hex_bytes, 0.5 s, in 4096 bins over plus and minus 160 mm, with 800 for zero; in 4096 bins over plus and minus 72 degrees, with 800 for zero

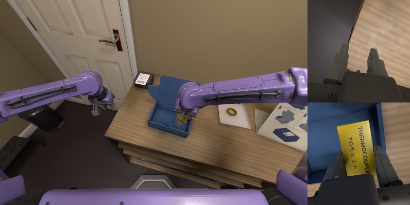R 149 499 310, 9 97 23, 94 -1 -33, 49. L -233 491 353, 1 98 17, 100 0 -7, 34. Base. Head 0 52. Camera 624, 0 79 62, 100 0 0

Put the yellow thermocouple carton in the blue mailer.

82C3658157FF880807818800800800800800800A3D800800800800800
